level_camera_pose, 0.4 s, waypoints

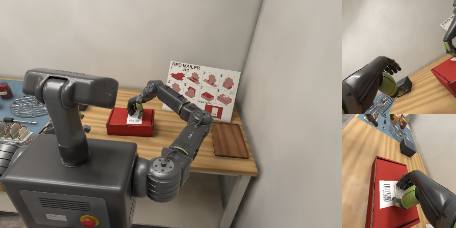R -141 679 943, -2 100 0, -87 -1 49, 34, tips 16 22 124, 21 71 125, 4 71 125, -13 73 122, -27 75 109. L -377 606 866, 1 62 78, -2 78 -62, 50, tips 15 -14 124, 21 -79 126, 3 -79 125, -13 -80 121, -28 -82 109. Base. Camera 1587, 4 57 82, 100 -7 0
R465670486498600500413499549034t500500500i500500500m500500500r500500500l500500500 L406651466501562578498578438050t500500500i500500500m500500500r500500500l500500500 B500500500

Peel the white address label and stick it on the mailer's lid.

R465672487499600500413499549035t496501500m500504502l500499500 L406651467501562578498578438050
